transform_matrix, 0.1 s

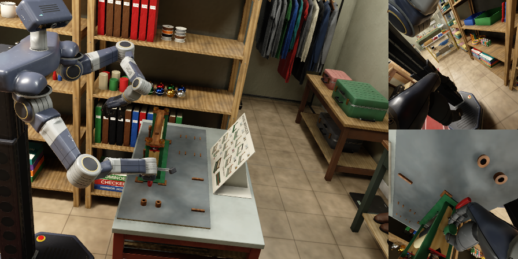R 515 51 130, -2 100 -3, -2 -3 -100, 18, tips 16 29 124, 23 62 125, 5 62 125, -10 43 56, -22 42 51. L 298 199 278, -6 17 -98, 100 -5 -7, 43, tips 15 -18 124, 24 -75 126, 7 -76 125, -10 -40 66, -22 -39 59. Base. Camera 574 -1441 1114, 6 89 -46, 99 0 14
right matrix: 1.000 -0.024 -0.017 0.515 0.017 -0.030 0.999 0.051 -0.024 -0.999 -0.030 0.130; gripper: 0.018; thumb: 0.016 0.029 0.124; index: 0.023 0.062 0.125; middle: 0.005 0.062 0.125; ring: -0.010 0.043 0.056; little: -0.022 0.042 0.051
left matrix: 0.066 0.996 -0.063 0.298 0.984 -0.055 0.167 0.199 0.162 -0.073 -0.984 0.278; gripper: 0.043; thumb: 0.015 -0.018 0.124; index: 0.024 -0.075 0.126; middle: 0.007 -0.076 0.125; ring: -0.010 -0.040 0.066; little: -0.022 -0.039 0.059
base: 0.000 0.000 0.000

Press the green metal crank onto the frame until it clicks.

right matrix: 1.000 -0.024 -0.017 0.514 0.017 -0.031 0.999 0.056 -0.024 -0.999 -0.030 0.130; gripper: 0.003; thumb: 0.017 0.056 0.114; index: 0.022 0.051 0.121; middle: 0.006 0.044 0.116; ring: -0.010 0.044 0.055; little: -0.021 0.041 0.051
left matrix: 0.066 0.996 -0.063 0.298 0.984 -0.055 0.167 0.199 0.163 -0.073 -0.984 0.278; index: 0.024 -0.075 0.125; middle: 0.006 -0.076 0.125; ring: -0.010 -0.041 0.066
